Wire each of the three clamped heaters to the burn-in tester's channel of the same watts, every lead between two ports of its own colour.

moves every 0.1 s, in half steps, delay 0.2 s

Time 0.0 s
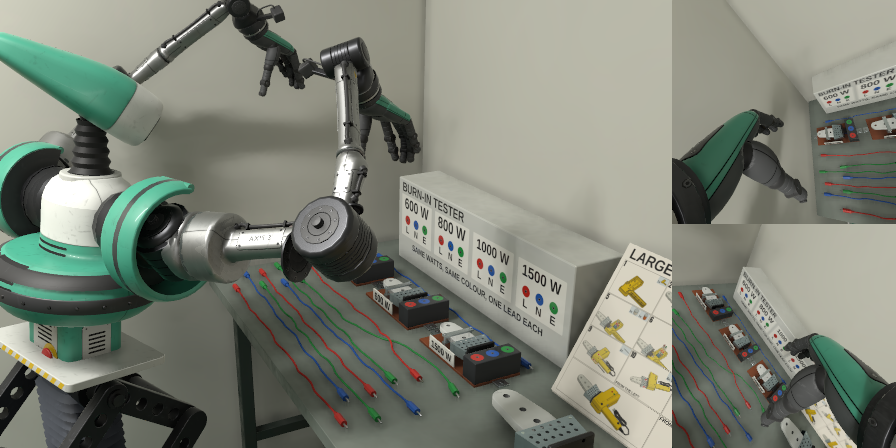C520 R517586572501600501566499575096t515488623i521606624m504606625r487607622l472604602e498591487 L468570670499600500434499425096t515512623i521394624m504394625r487393622l472396602e380568651

hold
Lm500502500
Li498500500m500519499r500511501l500502501
Li496500500m500544485r500542494l502524507
Li495500500m502555462r502563467l506554496
Lm502540457r503550448l507561468
Li498500500m502517470l505538455
Lm501504487l501511465
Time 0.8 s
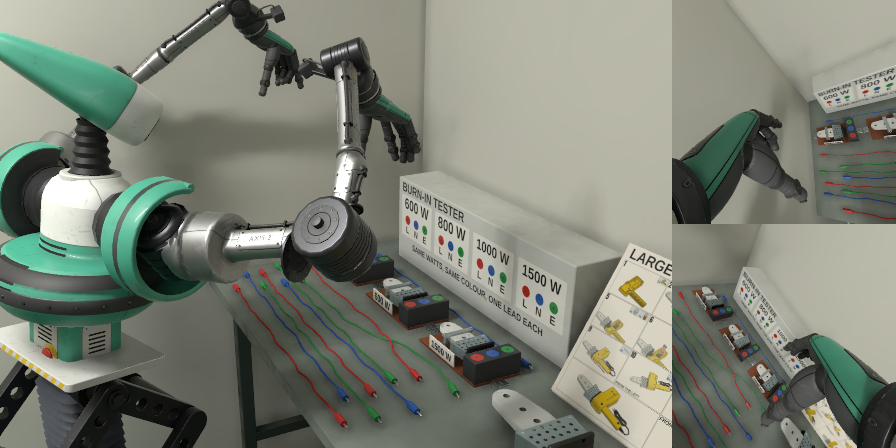C520 R517586572501600501566499575096t515488623i521606624m504606625r487607622l472604602e498591487 L468571670499600500434499425076t515512623i517395624m505448599r488450602l476438605e380568651

Lm500501494l500500486
Lm500500495r500499495l501500495
Rm500498500 Ll501499497
Ri498500500m500481499r500489501l500498501 Lr500500498l501500499
Ri496500500m500456485r500458494l502476507 Lr500500499l500499499
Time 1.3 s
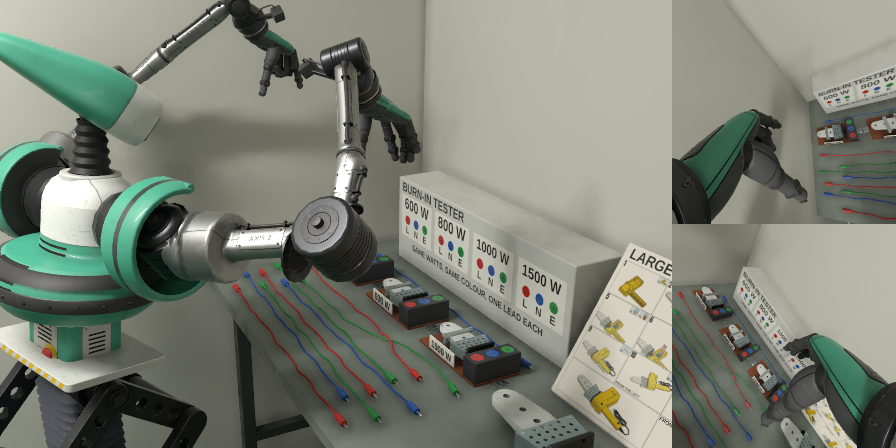C520 R517586572501600501566499575096t515488623i521606624m504606625r487607622l472604602e498591487 L468570670499600500434499425072t515512623i515394624m506457575r490460568l479462562e380568651

Ri495500500m502445462r502437467l506446496
Rm502460457r503450448l507439468
Ri498500500m502483470l505462455
Rm501496487l501489465
Rm500499494l500500486
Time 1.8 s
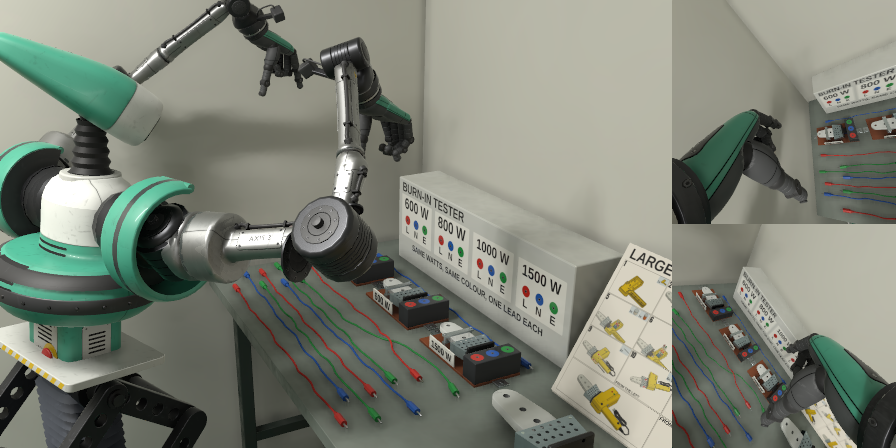C520 R517586572501600501566499575072t515488623i516604624m506545585r490540580l478541586e498591487 L468570670499600500434499425072t515512623i515394624m506456574r490460566l479461560e380568651

Ri500499500m500500495r500501495l500502494
Rt500506501i500494501 Lt500494502i500505502
R500502500t500511501i500489501 L500502500t500489502i500511502
Rt500512501i500486501 Lt500489501i500511501
R500502500t500513500i500486500 L500502500t500489500i500512500
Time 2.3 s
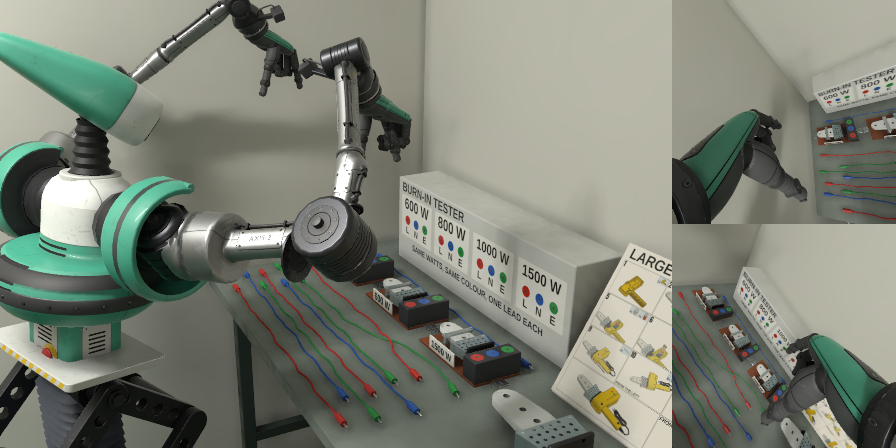C520 R517586572501600501566499575069t515489623i516603624m506544575r490540567l478539560e498591487 L468570670499600500434499425070t515511623i515396624m506456574r490460566l479461560e380568651

Rt500512500i500487500 Lt500491499i500510499
Rt500513500i500487500 Lt500490500i500512500
Rt500513500i500488500 Lt500488500i500512500
R498496499t500511500i500488500 L498496499t500488500i500512500
R497484498t500509500i500489500e504496505 L497482498t500490500i500512500e512506501
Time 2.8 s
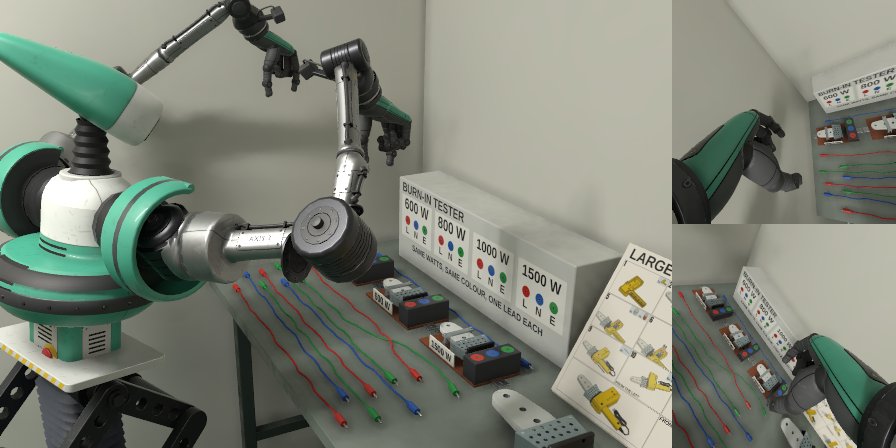C520 R517587573501600500566499575038t515509624i516581625m506544574r490540566l479539560e498591487 L468571670499600500434499425043t515493624i515415625m506456574r490460566l479461560e380568651

R495464496501500498500t500509500i500496500e506484509 L495464496501500498500t500491500i500511500e521500498
R498450496t500505500i500498500e505472514 L497448498t500491500i500505500e525488489
R498446496t500506499i500491498m500500499r500500499l500500499e507472520 L497448498t500498500e529482481
R500456500t500501500i500498500m500500501e506476519 L498458499t500493498i500509498m500500499r500500499l500500499e523482485
R502462501t500503500i500498500m500500501e507474515 L502466501t501485496i502519495m500500497r500500497l500500497e518478486
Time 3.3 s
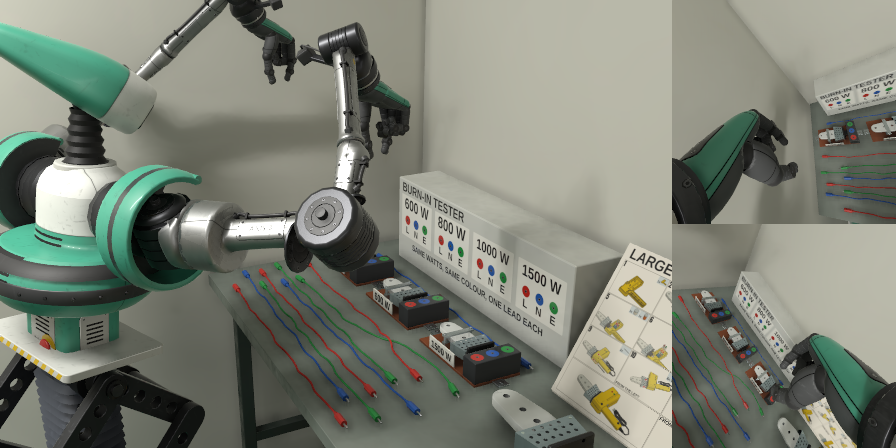C520 R516579572501600501566498575016t515525624i516568625m506544574r490540566l478539560e499588489 L468563670500600500434500425017t515476625i516432625m506457574r490460566l479461560e384568650

R500468503t501513497i501490497m500500498r500500498l501500499e503476512 L503468502t500497500i499500500m500500501r499500500l500499500e515478486
R500470503t502524492i503478492r500500497l501500497e505480516 L502472504t500495500i500502500m500500501r499500500l500499500e519482487
R500480503t499498501i499504501m500500501r500500501l500500501e503486512 L502482504499500502500t499505502i498490503m500500502r500500502l500500501e517492490
R502494501497500500500t499489503m500500502e503496510 Li499494501e515502493
R502502501l500500502e502504507 L502504501
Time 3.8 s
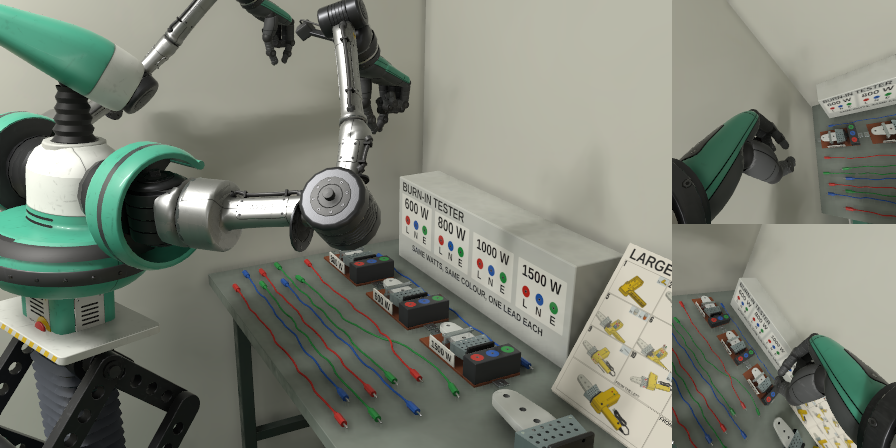C520 R516569572501600501566498575000t516540621i517552621m506543572r490540564l479540557e500582493 L468554670500600500434500425005t515468623i516440624m506457574r490460565l479460559e389562646

Lt500502500
Lt500501500
hold
B501499497
B506495489
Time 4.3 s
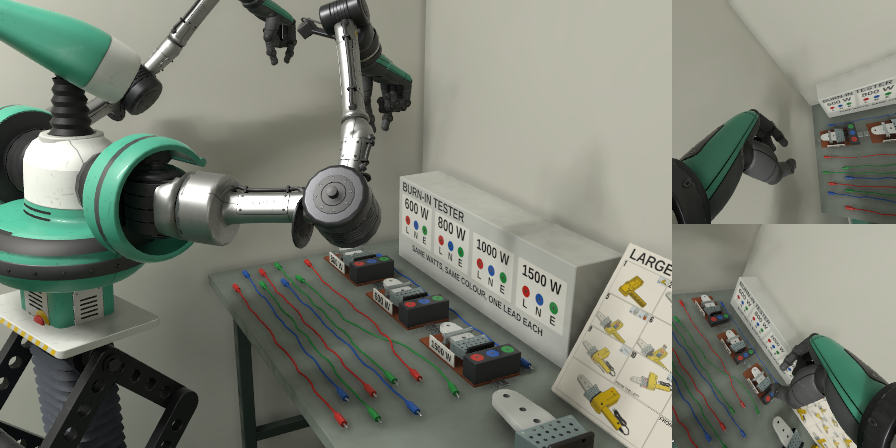C520 R517570573500600500566500575011t515528624i515565625m506544574r490540566l479540560e501582495 L468554671499600500434499425011t515472624i515434625m506456574r490460566l478461559e391563645

B514490476
B521484462
B527479449
B532474441
B535471435
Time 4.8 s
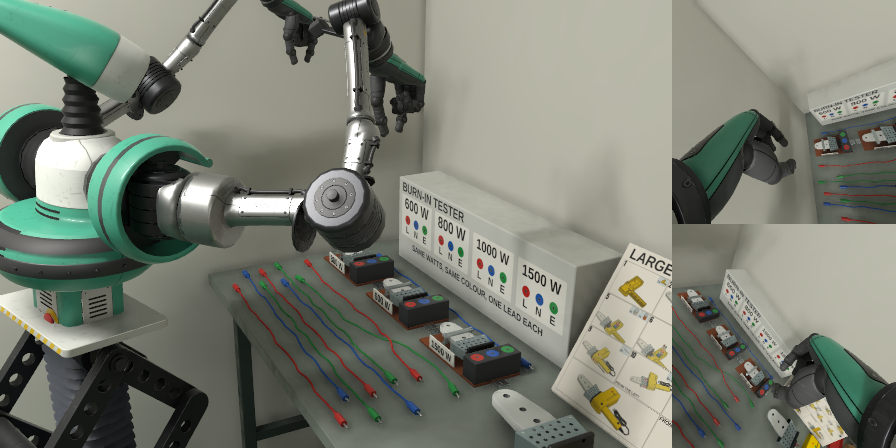C520 R522569565501600500570499571012t515527624i515565625m506544574r490540566l479540560e503582489 L480553666500600500429500429012t515472624i515434625m506456574r490460566l478461559e402563646

B536470433
B535471433
B533473437
B529476444
B525481455
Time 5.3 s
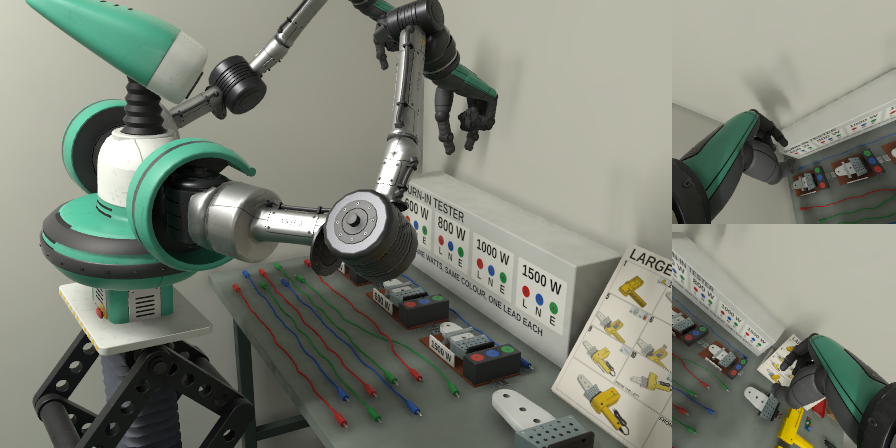C520 R549570533500600500586500551012t515527624i515565625m506544574r490540566l479540560e509582466 L533554641499600500414499449012t515472624i515434625m506456574r490460566l478461559e447563641

B518487467
B510492481
hold
hold
hold
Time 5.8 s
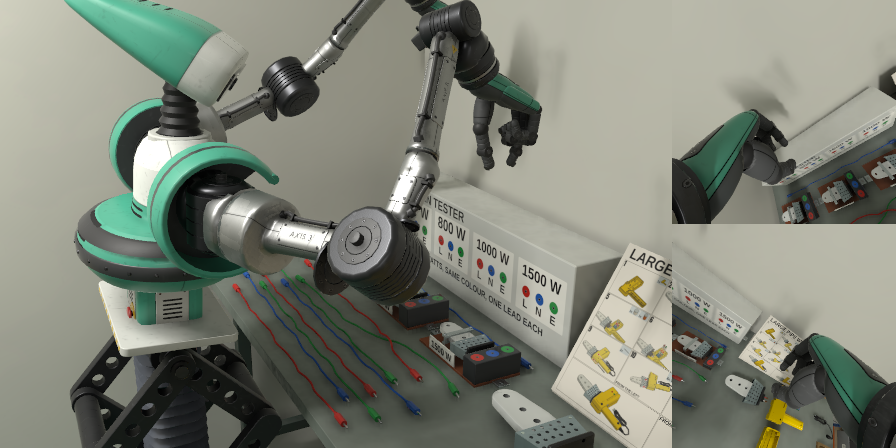C520 R559570514500600500592500540012t515527624i515565625m506544574r490540566l479540560e510582451 L556554623499600500408499460012t515472624i515434625m506456574r490460566l479461559e474563633

hold
hold
hold
hold
hold
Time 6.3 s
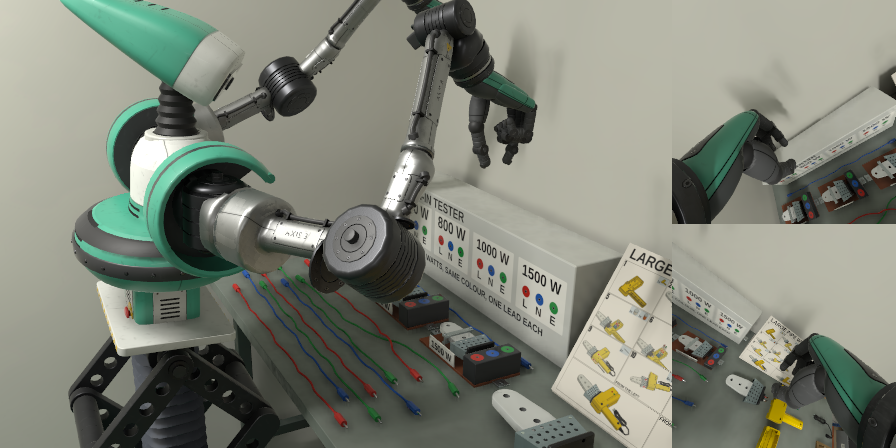C520 R557569514501600500591499540012t515527624i515565625m506544574r490540566l479540560e510582451 L555554624499600500408499460012t515472624i515434625m506456574r490460566l479461559e474563633

hold
hold
hold
R504504501
R511514505497500498500
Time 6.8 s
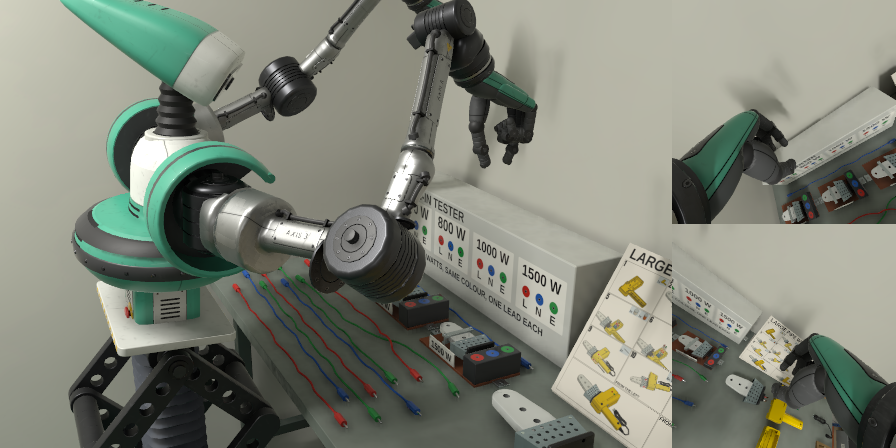C520 R557569514501600500591499540012t515527624i515565625m506544574r490540566l479540560e510582451 L555554623499600500408499460012t515472624i515434625m506456574r490460566l479461559e474563633

R523530512491500496500e509512509
R537548520486500492500e519524521
R548566525480500490500e523536526
R554582527475498487500e522546528
R555596530473496483500e517552527
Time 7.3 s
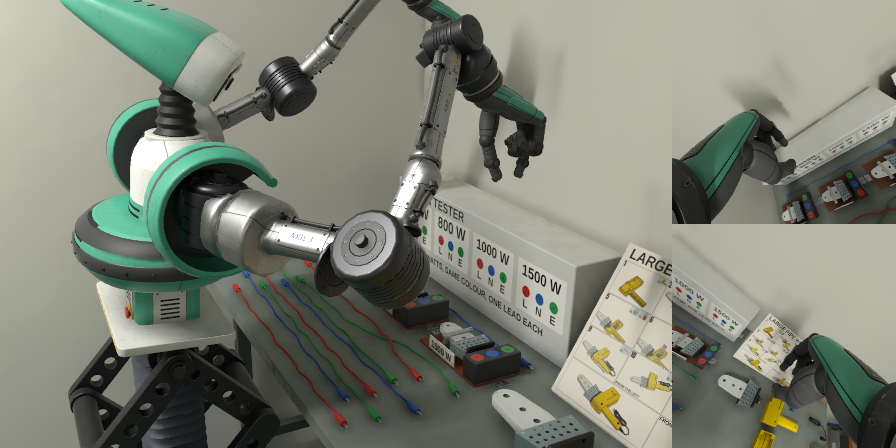C520 R563577517504600493592499540012t515527624i515565625m506544574r490540566l479540560e512585452 L555554623499600500408499460012t515472624i515434625m506456574r490460566l479461559e474563633

R552610533471496482500e513564529
R545616533471494482500e508572530
R536620532470492480500e500580530
R526622529470490480500e492586529
R513618527470488480500e482588524
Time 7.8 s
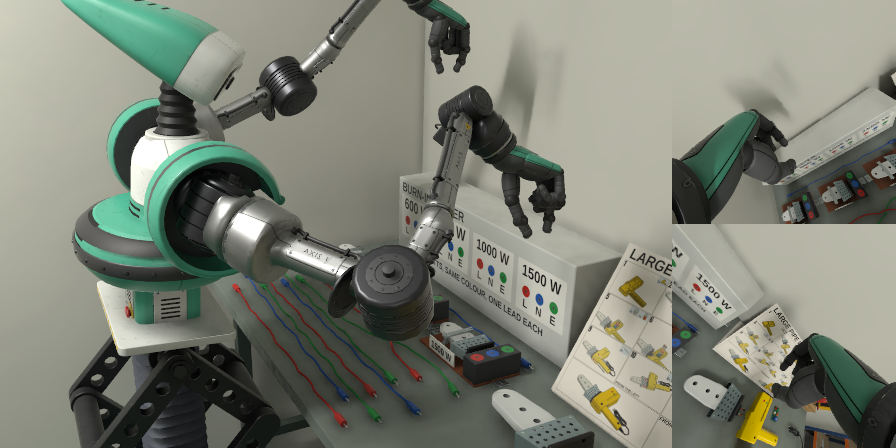C520 R577603524518594470590497544012t515527624i515565625m506544574r490540566l479540560e516599460 L555554623499600500408499460012t515472624i515434625m506456574r490460566l479461559e474563633

R501608523474488481500e473584520
R491598519476490482500e467580518
R486584512477492484500e464572516
R481572509481494486500e462560512
R482558504485494489500e464548508
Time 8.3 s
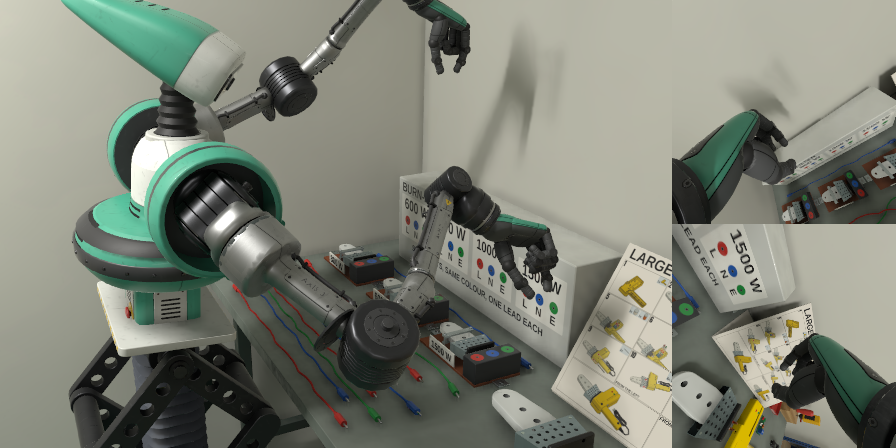C520 R580629528534581452585495552012t515527624i515565625m506544574r490540566l479540560e511621466 L555554623499600500408499460012t515472624i515434625m506456574r490460566l479461559e474563633

R485540504488496493500e471536506
R489526502491498496500e482524504
R494512501e490512503
Re496506499
hold
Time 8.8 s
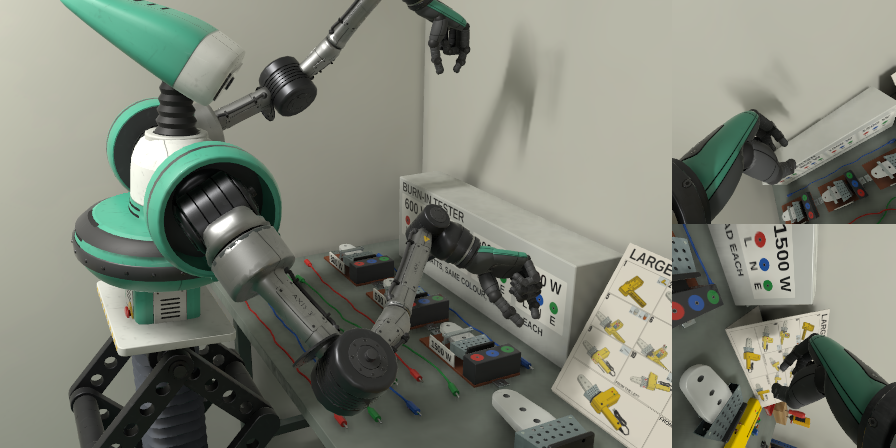C520 R577642529542571444583495556012t515527624i515565625m506544574r490540566l479540560e503632469 L555554623499600500408499460012t515472624i515434625m506456574r490460566l479461559e474563633

hold
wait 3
B500493500
B500480501
B500467502
R504504488 B501461503
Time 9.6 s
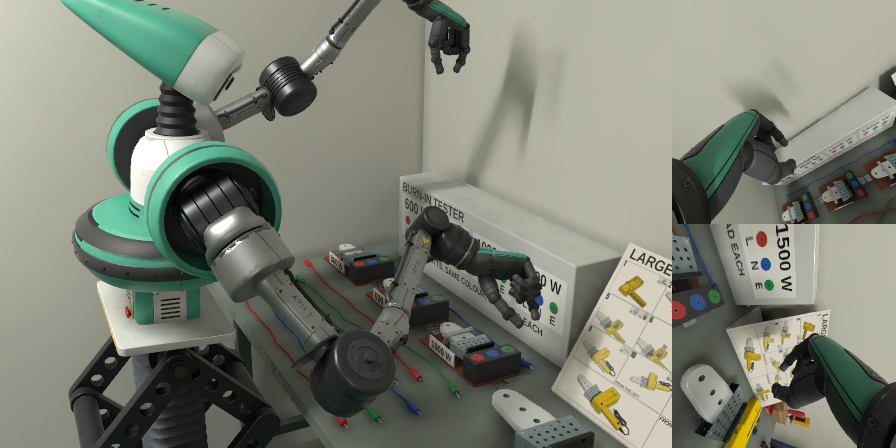C520 R577642529542571443583495556012t515527624i515565625m506544574r490540566l479540560e503633468 L555554623499600500408499460012t515472624i515434625m506456574r490460566l479461559e474563632

B501463502
B500473501
B500488500
hold
hold
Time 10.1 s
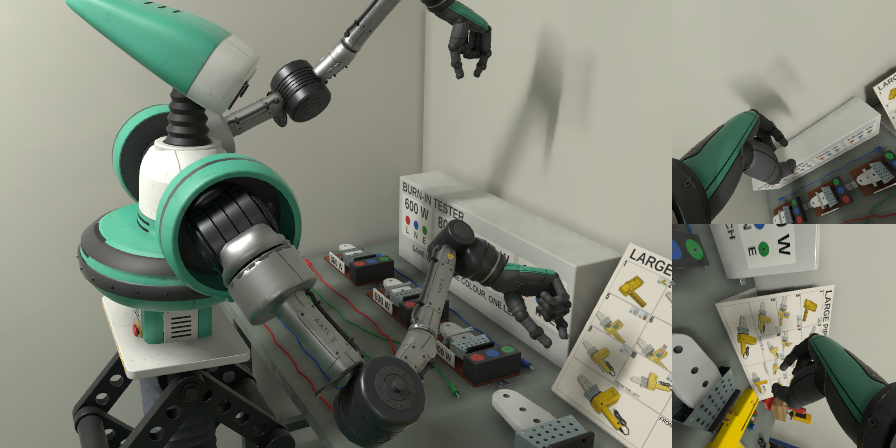C520 R585643513542571444582495556012t515527624i515565625m506544574r490540566l479540560e511633453 L563554606499600501409499460012t515472624i515434625m506456574r490460566l479461559e481563617

hold
hold
hold
hold
hold
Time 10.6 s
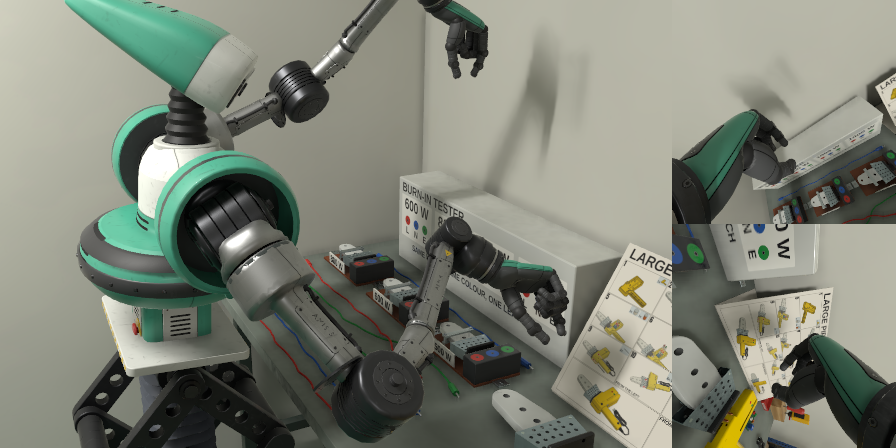C520 R584642515543571444582495556012t515527624i515565625m506544574r490540566l479540560e511633453 L561554610499600500409499459012t515472624i515434625m506456574r490460566l479461559e481563617

hold
hold
hold
R496492512t500501500 L484518523502500501500i500501500e482514539
R490484527500502500500 L466540554506498502500
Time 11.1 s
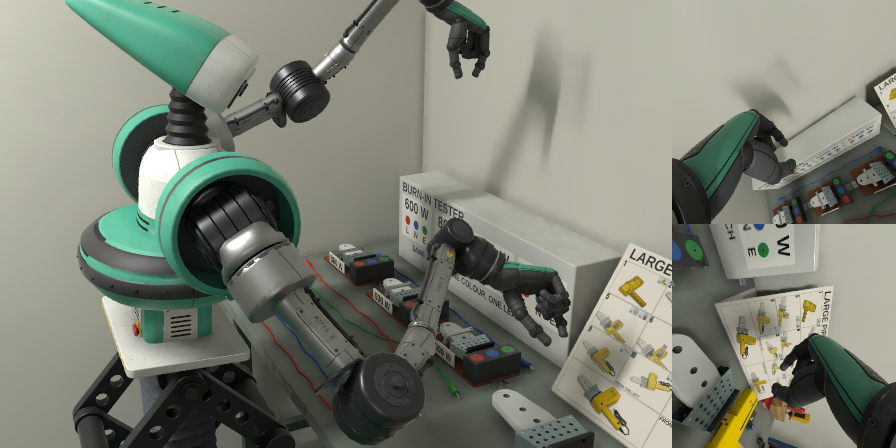C520 R584642514543571444582495556012t515527624i515565625m506544574r490540566l479540560e511633453 L562554608499600500409499459012t515472624i515434625m506456574r490460566l479461559e481563617

R484476545500504500500 L449562584508496503500
R482474556500506500500 L443570595509496504500e452562583
R482476561500508500500 L441576595512496507500i500499500e436550584
R484478563498508499500 L442576589514496508500e430544575
R484484565498510499500 L446580587516496509500e432550562
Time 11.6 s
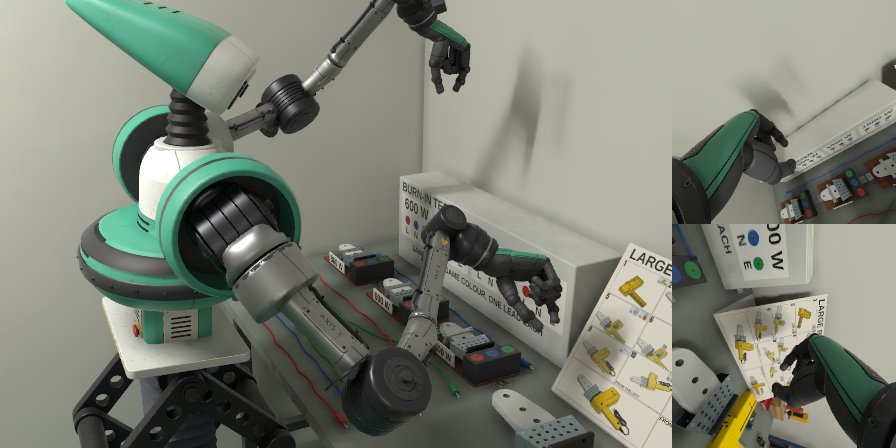C520 R581638522541571443584495554011t515528624i515565625m506544574r490540566l479540560e514634461 L553565622498600505409500458011t515472624i515435625m506457574r490460566l479461559e473573633

R487490569500510500500 L448582588516496509500e431548554
R489498573500510500500 L450584590516494509500
R490508572500510500500 L452586589516494509500
R495518568501512498500 L455588586517494510500
R501530563501512498500 L456590584519494509500
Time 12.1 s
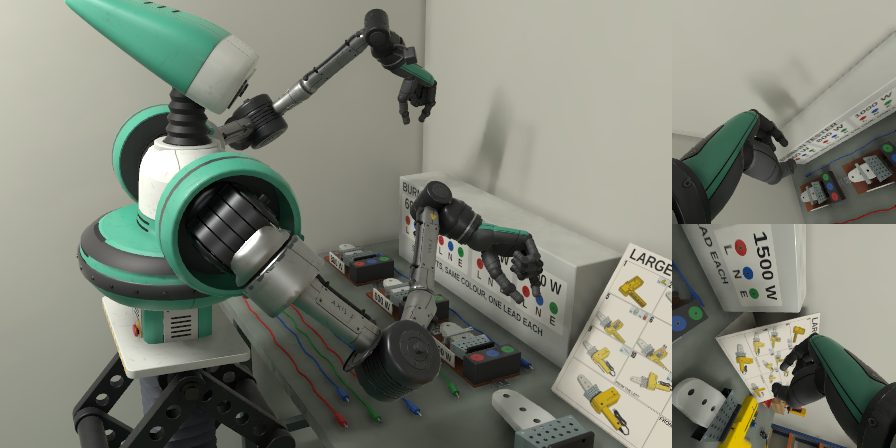C520 R578635537537571440588495548011t515528624i515565625m506544574r490540566l479540560e519634481 L541583644491598517411500455012t515472624i515435625m506456574r490460566l479461559e455585649

R506542556501512498500 L460594582519494509500
R508548550500510500500 L464598580519494509500
R511554543500510500500 L468602578519494509500
R515560538501510498500 L471604578519496509500
R516564532501510498500 L476608574519496509500
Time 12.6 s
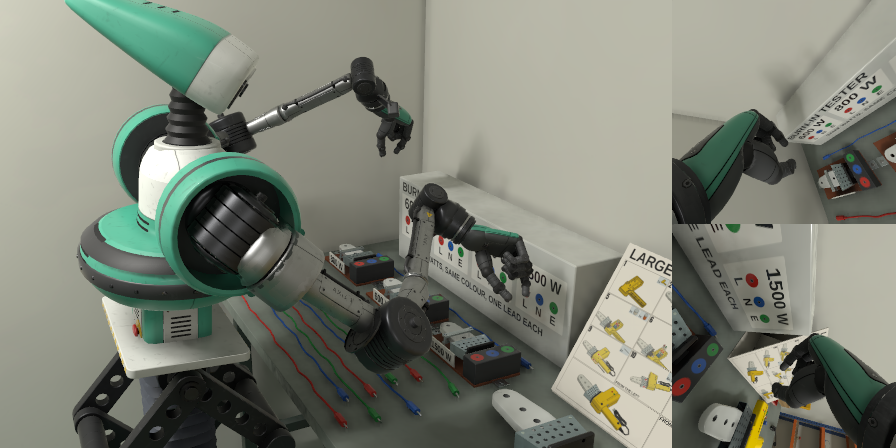C520 R578644555530571436593495537011t515528624i515565625m506544574r490540566l479540560e518634498 L528610668482593533414501450012t515472624i515435625m506456574r490460566l479461559e438595655

R517564527501508498500 L479610569519494509500
R518564523500508500500 L486614564517494507500
R519562519500508500500 L494618560515496506500
R517558515503506500500 L501622553514496505500
R515554511503504500500 L507624548514496505500
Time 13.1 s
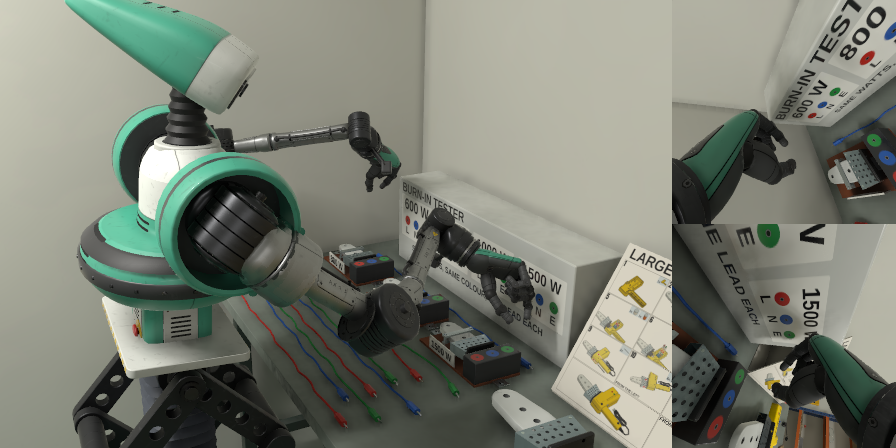C520 R582660563524570433596495529011t515528624i515565625m506544574r490540566l479540560e514633509 L522637688473585546416503446012t515472624i515435625m506456574r490460566l479461559e429602656

R514546508e501484518 L515618538512498504500e536538482
R514540505e509480514 L519606529509498501500e540534479
R512534504e508484513 L521586518
R508530503e502490514 L519568511503500500500
R506524499500502500500e499496509 L514536505
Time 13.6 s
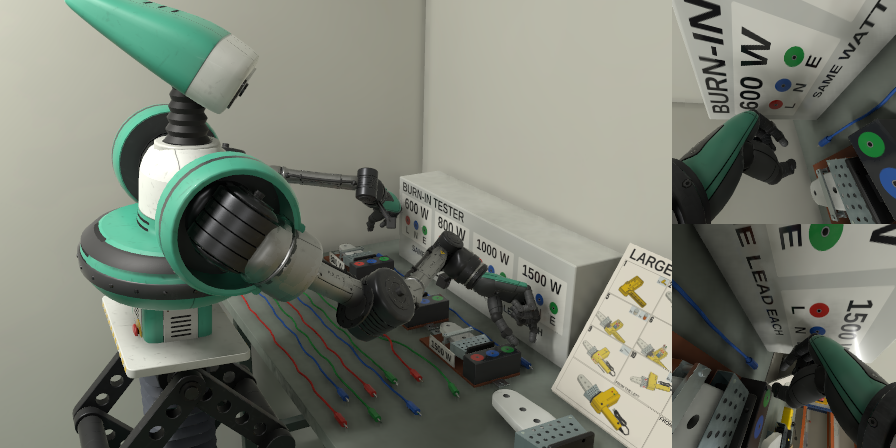C520 R586673566522570432597495525011t514528624i515565625m506544574r490540566l479540560e514630516 L524667700468578554417505444012t515472624i515435625m506456574r490460566l479461559e436612652

Rt508501501e499502502
R502516494502500501500
Rt513501502 L503498500
Rt515502502
Rt517502501 L503500500
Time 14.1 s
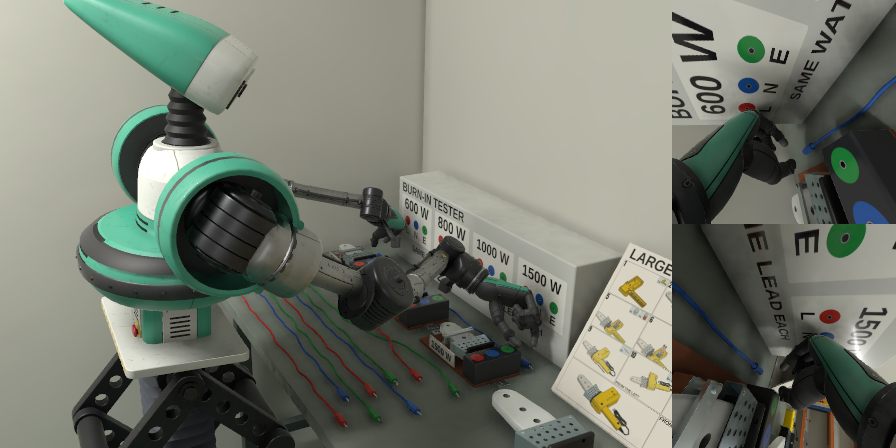C520 R586675568521570432597495525011t503528623i515565625m506544574r490540566l479540560e514627519 L526677701468578554417505444012t515472624i515435625m506456574r490460566l479461559e440615649

Rt519502501
Rt520502501 L506500499
Rt522502501 L508500499
Rt523502501
Rt524503500
Rt525503500
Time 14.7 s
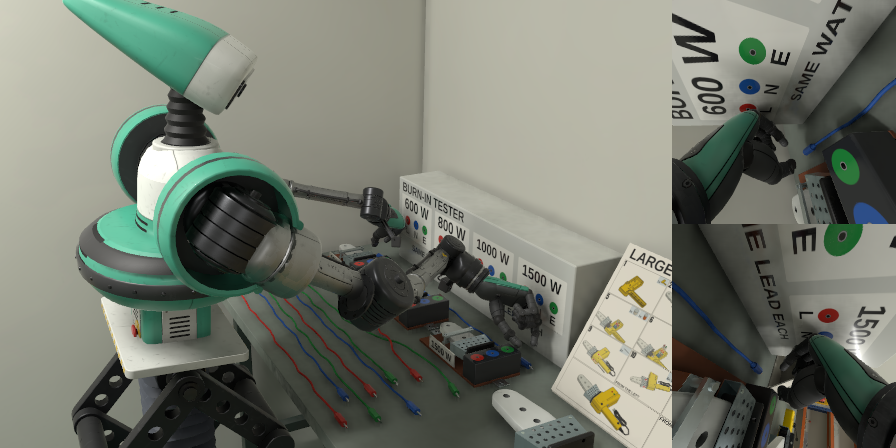C520 R586675567521570432597495525011t505528623i515565625m506544574r490540566l479540560e514627519 L526676701468578554417506444012t515472624i515435625m506456574r490460566l479461559e440615649

Rt527503500
R503532502t527503499 L503514502
R505552514t528504499e485484534 L504536508499498502500
R504568518504502501500e481476546 L504552508
R505576511t533507500e478480544 L508550506
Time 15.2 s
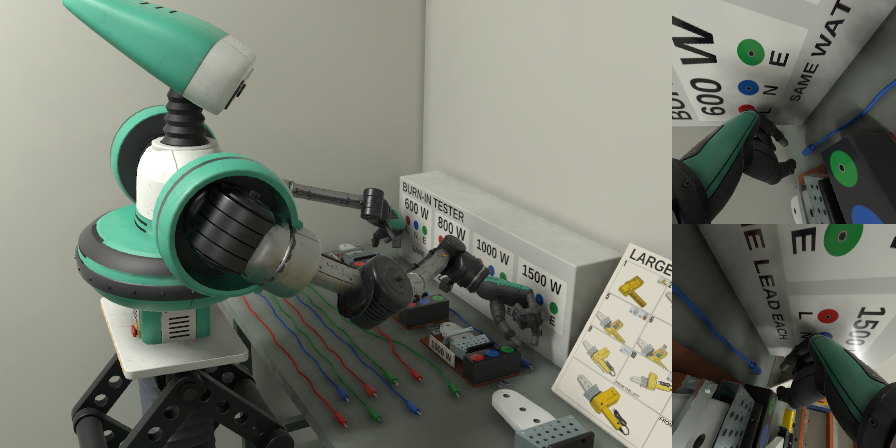C520 R587675568522570431597495525013t504526623i515565625m506544574r490540566l479540560e514627520 L526678701468578555417506444012t515472624i515435625m506456574r490460566l479461559e441616649

R503576502t537510501e476488537 L508542503500500503500
R504568495t547512502e474492528 L509526504
R504558491t552513503 L509516501
R507522498t512501499 L504506498
Rt512503499 Lt504497500
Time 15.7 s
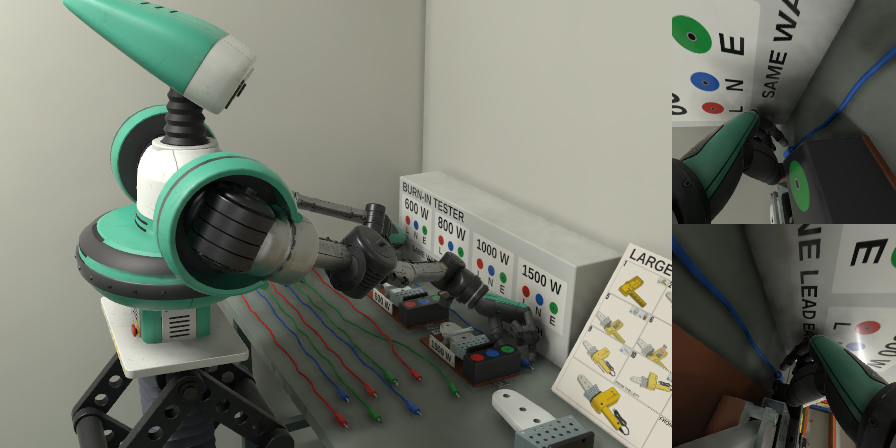C520 R587685570520569431597496524009t516530624i515565625m506544574r490540566l479540560e508619533 L527687702467577554418504443013t512474624i515435625m506456574r490460566l479461559e445619645

L504506501t504494499i501504499m500500498r500500498l500500499
Rt512501500 Lt504500500i500500501m499500500r500500499l501500500
Rt513501501 Lm500500501r500500501
R503522492t505503501i501495500 L504508498t503496501i500502501m500500501r500500501l500500501
R501526491t502503501i500495500 L505510496i500505500
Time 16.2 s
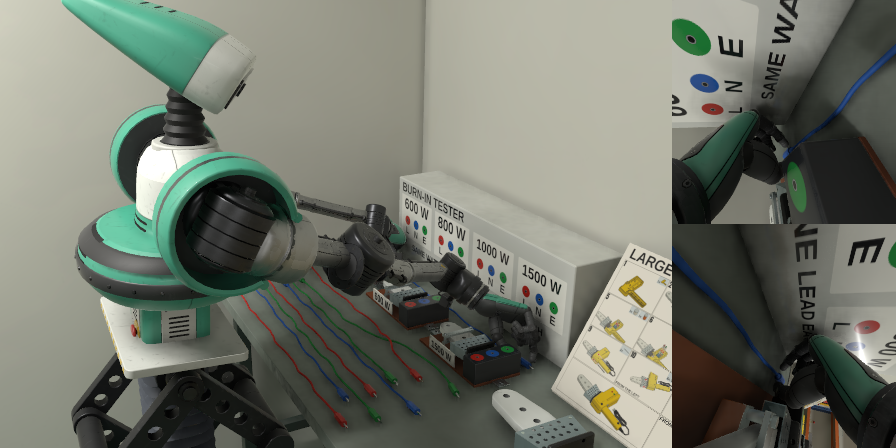C520 R587686570521571432597495524009t514530623i515565625m506544574r490540566l479540560e507618534 L527687702467577554418505443009t512471624i516437625m506457574r490460565l479461559e445619645

Rt502504500i500495500 L506512495i501506500
Rt503505500i501494500 Lt503493500i501508500
R503526490t503505500i501493500 Lt503492499i501509499
Rt503505500i501493499 Lt503493500i502511499
Rt503505500i501492499e491498509 Lt503497499
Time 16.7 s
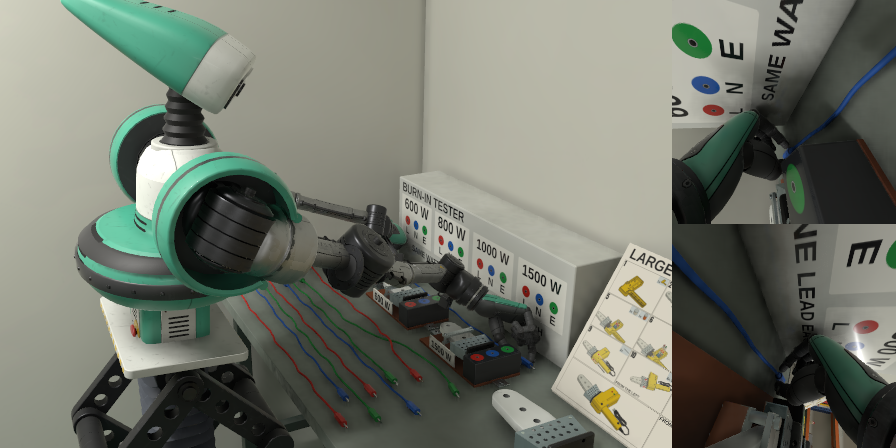C520 R587686571523571433597493525005t512533624i515562626m506544574r490540566l479540560e507619534 L527687702467577555418505443004t512467625i515438627m506457574r490460566l478461560e446619645

R500528490t503503499i501493498 Lt503492498i502514496m500500499r500500499l501500499
Rt503510497i502487496m500500498r500500498l500500499 Lt504485495i504520493m500500497r500500497l501500497
Rt504516494i503480492m500500497r500500497l500500497 Lt504480493i504524490
Rt504518493i504478491m500500497l501500497 Lt504481493m500500497r500500497l501500497
Rm500500497r500500497 Lt503481493i502526490m500500497r500500497l501500497
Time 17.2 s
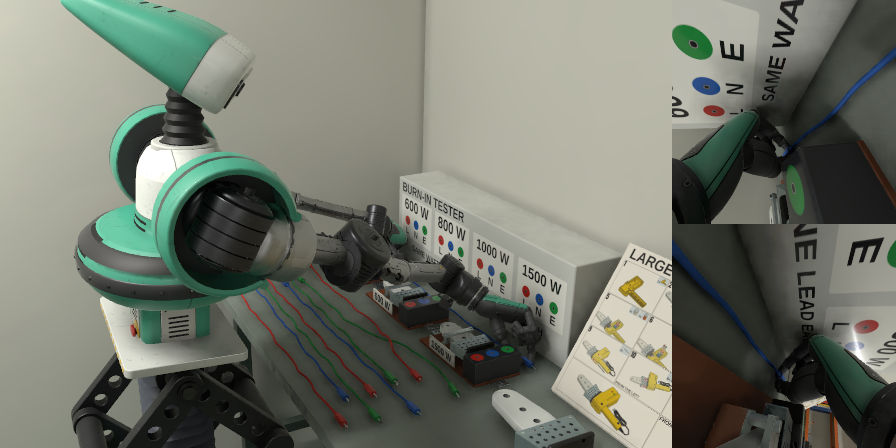C520 R588686571523570433597492525001t512536624i515560626m506544574r490540566l479540559e506617535 L527687702467577555418506443000t513464625i515441627m506456573r490460565l479461558e446619645

Ri504479492m500500497r500500497l501501498 Li497523490m500500497r500500497
Rm500500497l500500498 Lm500500497r500500497l500500498
Rm500500497r500500497l500500498 Lm500500497r500500497l500500498
Rm500500497l500500498
Rm500500497r500501497l500501498 Lm500500497r500499498l500499498
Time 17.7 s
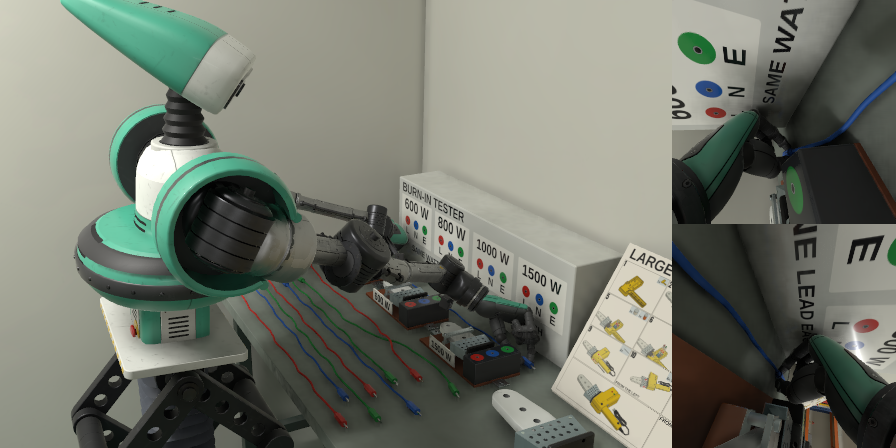C520 R588686570523570433597492525000t513537624i516558626m506544569r490540561l479540555e506617535 L528687701468577555418506443000t509463624i517443627m506456568r490460560l479461554e446620645

R499522494t503515495i503482493m500500497l500501498e509514484 L499510504t506482494i502521492m500500497
R501502496t503512496i502484494m500500497l500501498e533526455 L500490503t506485495i502518493r499499498
R500482497t503511497i502486495r499501498e547526435 L502474497t505487496i498516494m500499498r499499499l500499499
R497446500t502510497i502487496m500501498l500501499e554504436 L504442495t506493498i495508496
R492400507t502510497i502488496r499501499e562470446 L501398491t506497500i499503499r500498499l500499500
R484372508t501509497i502490496r500502499e560450455 L495370484i501504499l500499500
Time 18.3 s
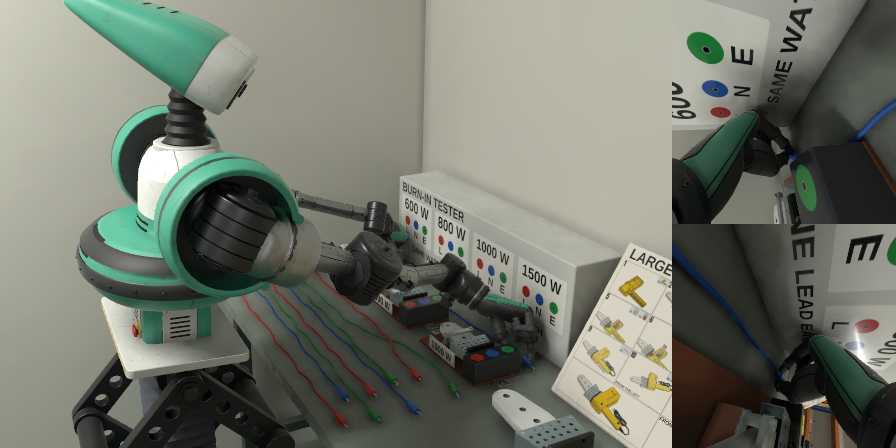C520 R588685570521571433597494524000t514536624i516558626m507544564r490541557l478541552e511621528 L528684701467577554418505443000t509456622i519453624m506456563r490459557l479460551e444618646

R474364508i502490497e549448464 L489364477i501504499
R457374501e539460464 L475374470
R431394487i501491497 L446394458
R413424474t501509498 L424428452
R412458471e531462458 L419464456t506500501i499500500m500500501r500500501
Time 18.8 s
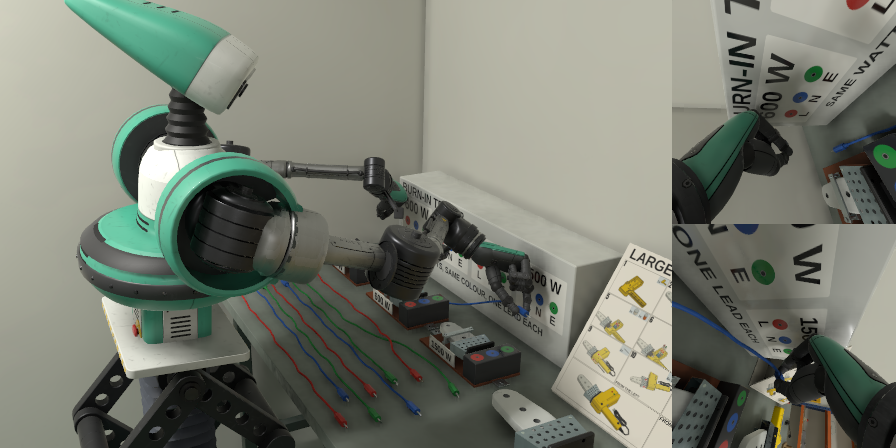C520 R583655572522571433597494525001t514535624i516558626m507545563r490543556l478542551e525612516 L526654697467577554418505443000t509457622i518453624m506455563r490457556l478458551e436608653

R420488471e536418472 L424492462t506500500i500499500m500500503r500501502l501501502
R428500467499502502500e533398482 L428504467m500501504r500501503l501501503
R423510463t500509497m500500501e520408490 L422512465i501500500
R418514460e511424495 L418518463m500500502r500500502l500501502
R440510471e503452500 L441512472t505500500m500500501
